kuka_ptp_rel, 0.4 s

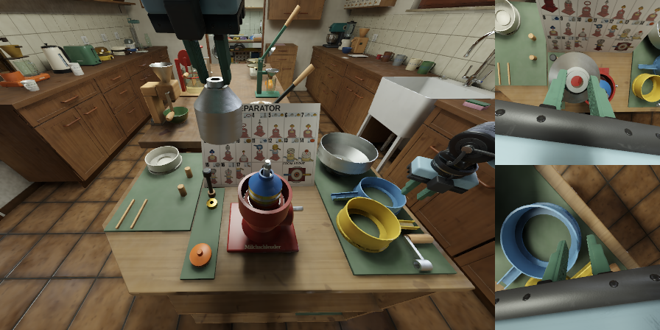R joints 130 73 -105 94 -96 78 52, 523 -503 891, 15 -10 -98, -50 -86 1, 28. L joints 152 20 -82 86 -80 98 58, 523 56 1213, 39 -7 -92, -18 -98 -1, 31. Torso joints 378. Base. Head 0 42. Camera 208 0 1287, 74 0 -67, 0 -100 0

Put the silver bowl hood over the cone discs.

L: PTP_REL {A1 4.25, A2 -11.01, A3 1.05, A4 -4.93, A5 2.47, A6 2.78, A7 11.20}
L: GRIP(1.2)
